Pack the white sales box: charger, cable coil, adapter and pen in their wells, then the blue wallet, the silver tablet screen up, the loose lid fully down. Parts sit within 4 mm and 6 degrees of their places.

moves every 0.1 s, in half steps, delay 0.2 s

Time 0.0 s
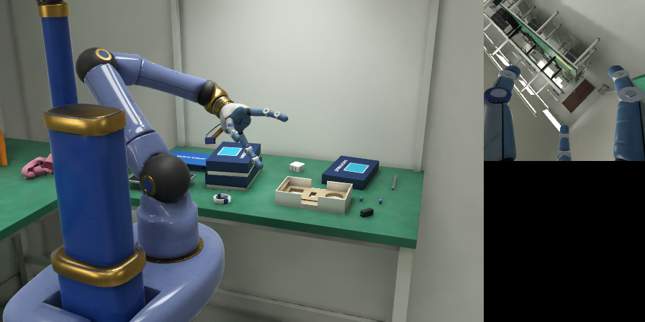C518 R512590562557533425570528565142t500418647i571541647m429541647e412545565

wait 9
Rt500501500i499499500m501499500
Rt500499499i496498501m504498501
Rt500499499i492495502m516491505
Rt500501499i492495502m516491504
Rt500502500i492496502m516491504
Rt500503500i493496501m516491502
Rt500505501i494497500m516491501
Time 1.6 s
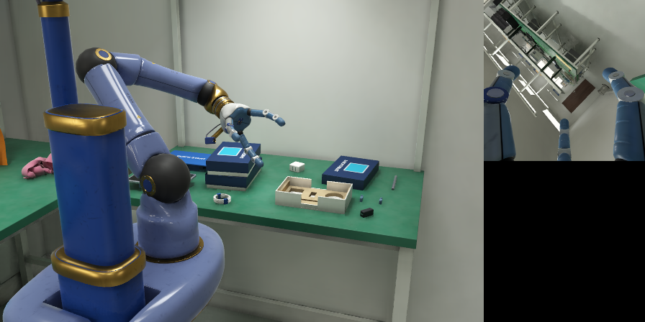C518 R512590562557533425570528565130t500419646i563536649m443533651e412545565

Rt500505501i495497500m516491500
Rt500506501i495497500m516491499
Rt500506501i495497500m516491498
Rt500508500i495497499m515491497
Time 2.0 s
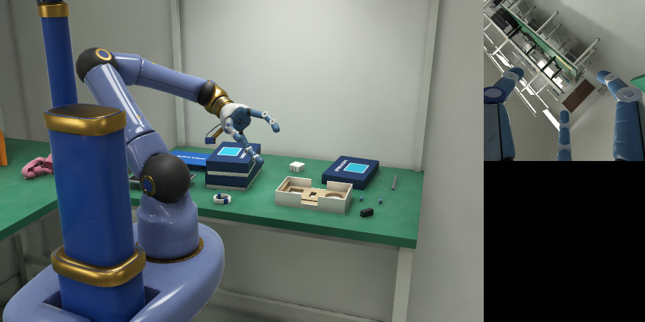C518 R512590562557533425570528565107t500424647i556532649m461522652e412545565

Rt500508500i495497499m512493497
Rt500509500i495497499m508495497
R500498500t500506499i495497498m505497497
R500490500i495497498e500490500
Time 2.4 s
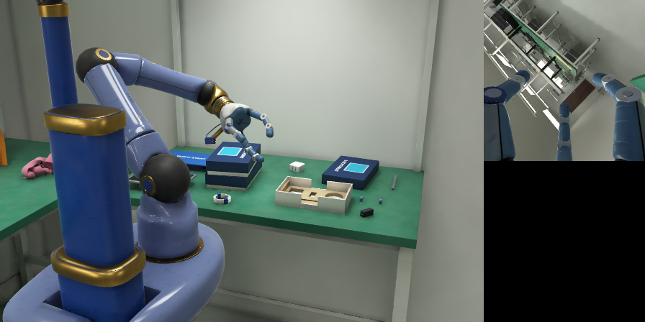C518 R512590562557533425570528565083t500434647i549528648m478513649e412545565

R500474500e500474500
R500460500e500462500
R500452500e500456497
R500452500e500456497
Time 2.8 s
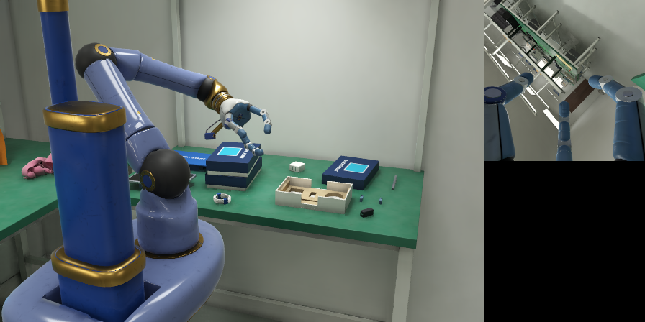C518 R511586562557533425570528565073t500439646i544525646m482510647e412542565

R502458499e500460500
R502470499e499466506
Re499480506
hold
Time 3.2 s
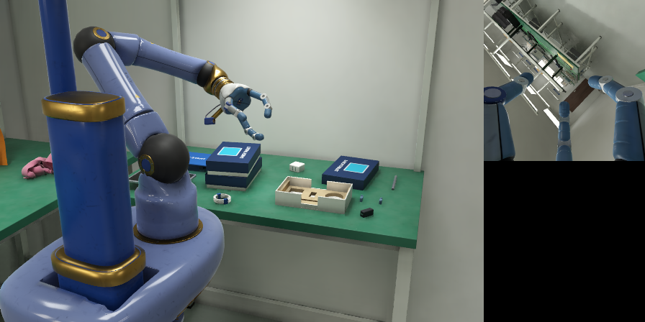C518 R512576562557533425570528565073t500439646i544525646m482510646e412533564

hold
hold
hold
hold
B505503502
